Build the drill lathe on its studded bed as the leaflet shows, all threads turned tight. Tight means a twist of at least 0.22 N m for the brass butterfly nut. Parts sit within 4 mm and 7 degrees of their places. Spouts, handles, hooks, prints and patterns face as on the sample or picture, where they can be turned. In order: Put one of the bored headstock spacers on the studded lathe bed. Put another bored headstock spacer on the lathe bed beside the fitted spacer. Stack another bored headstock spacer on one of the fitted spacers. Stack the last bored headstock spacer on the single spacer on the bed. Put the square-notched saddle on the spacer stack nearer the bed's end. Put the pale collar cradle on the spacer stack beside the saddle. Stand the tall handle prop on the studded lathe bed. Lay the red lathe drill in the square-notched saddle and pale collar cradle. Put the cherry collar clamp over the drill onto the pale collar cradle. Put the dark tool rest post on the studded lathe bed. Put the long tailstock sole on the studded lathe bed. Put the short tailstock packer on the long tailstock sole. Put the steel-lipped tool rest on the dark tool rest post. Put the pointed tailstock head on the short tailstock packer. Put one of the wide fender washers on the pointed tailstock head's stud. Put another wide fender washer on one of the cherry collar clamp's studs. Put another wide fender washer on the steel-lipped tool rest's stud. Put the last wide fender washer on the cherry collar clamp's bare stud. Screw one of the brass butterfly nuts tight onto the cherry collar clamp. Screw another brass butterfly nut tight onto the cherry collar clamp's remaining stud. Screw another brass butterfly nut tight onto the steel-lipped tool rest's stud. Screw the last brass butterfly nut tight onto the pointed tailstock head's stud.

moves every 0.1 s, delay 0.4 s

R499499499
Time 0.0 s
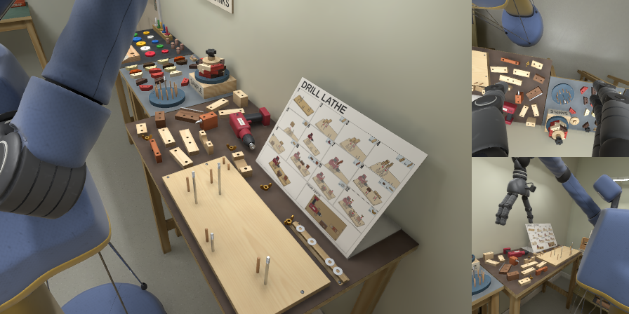C539 R394587540499600500443499582152t500408677i515590678m485590678e460502451

hold
R500499498
R501499497 B500502500
R501499497 B499503500
R501499498 B499503500
R501499497 B499504499
R503499495 B499505499
R503499495 B498506499
R503499495 B498506500
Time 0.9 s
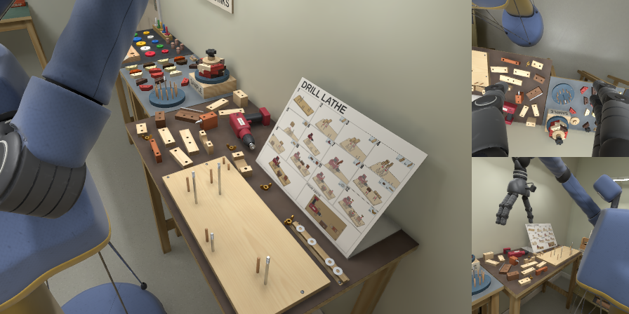C539 R394587540499600500443499582152t500408677i515590678m485590678e460502451

R504499495 B498507500
R505499494 B498508500
R506499494 B498509499
R505499494 B498509499
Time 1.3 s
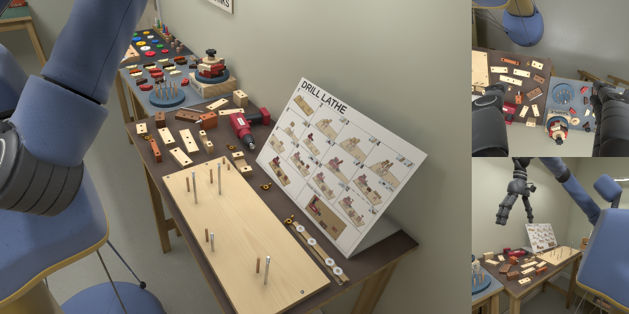C539 R394587539499600500443499582152t500408677i515590678m485590678e460502451

R505499493 B498510499
R506499492500499500500 B497510499
R507499492 B497511499
R507499491 B497512499
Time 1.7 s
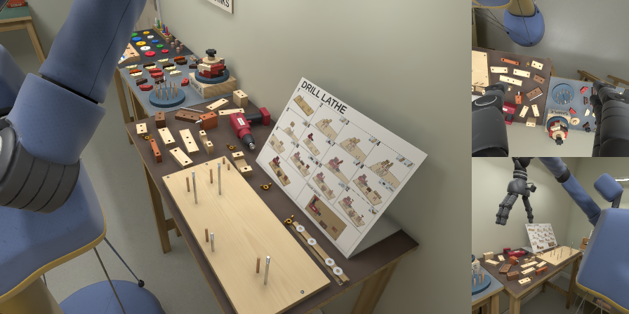C539 R394587540499600501443499582152t500408677i515590678m485590678e461502452

R507499491 B497513499
R508499492 B496513499
R508499491 B496513499
R508499490 B496514499
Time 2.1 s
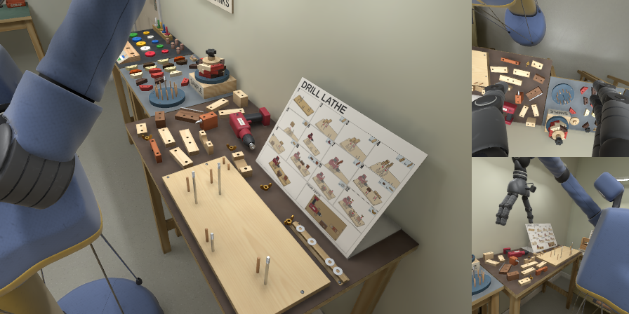C539 R394587539499600501443499582152t500408677i515590678m485590678e461502452

R509499489 B497515498
R510499490e510498490 B496515498
R510499490 B496515499
R509499489500499500500 B496516499
